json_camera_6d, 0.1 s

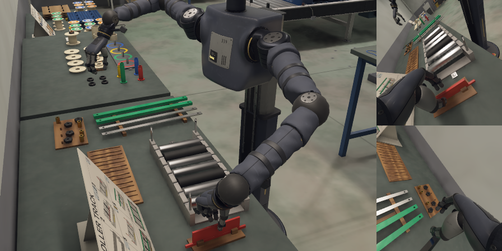R -389 -247 1686, 2 87 48, -64 38 -67, 42, tips 15 18 125, 24 75 126, 6 75 126, -10 40 66, -21 39 59. L 80 269 1082, 1 87 49, 41 44 -80, 25, tips 15 -27 125, 24 -67 125, 7 -66 125, -10 -40 66, -21 -39 60. Base. Camera 830, -2 -87 -49
{"right": {"position": [-0.389, -0.247, 1.686], "rotation": [0.766, 0.300, -0.569, -0.642, 0.380, -0.665], "gripper": 0.042, "thumb": [0.015, 0.018, 0.125], "index": [0.024, 0.075, 0.126], "middle": [0.006, 0.075, 0.126], "ring": [-0.010, 0.040, 0.066], "little": [-0.021, 0.039, 0.059]}, "left": {"position": [0.080, 0.269, 1.082], "rotation": [0.913, -0.210, 0.349, 0.407, 0.442, -0.800], "gripper": 0.025, "thumb": [0.015, -0.027, 0.125], "index": [0.024, -0.067, 0.125], "middle": [0.007, -0.066, 0.125], "ring": [-0.010, -0.040, 0.066], "little": [-0.021, -0.039, 0.060]}, "base": [0.000, 0.000, 0.000]}

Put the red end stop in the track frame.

{"right": {"position": [-0.389, -0.247, 1.685], "rotation": [0.766, 0.300, -0.568, -0.642, 0.381, -0.665], "gripper": 0.042, "thumb": [0.015, 0.017, 0.125], "index": [0.024, 0.075, 0.125], "middle": [0.006, 0.076, 0.126], "ring": [-0.010, 0.040, 0.066], "little": [-0.021, 0.039, 0.059]}, "left": {"position": [0.080, 0.284, 1.090], "rotation": [0.914, -0.209, 0.348, 0.406, 0.442, -0.800], "gripper": 0.025, "thumb": [0.015, -0.027, 0.125], "index": [0.024, -0.067, 0.125], "middle": [0.007, -0.066, 0.125], "ring": [-0.010, -0.040, 0.067], "little": [-0.021, -0.039, 0.060]}, "base": [0.000, 0.000, 0.000]}
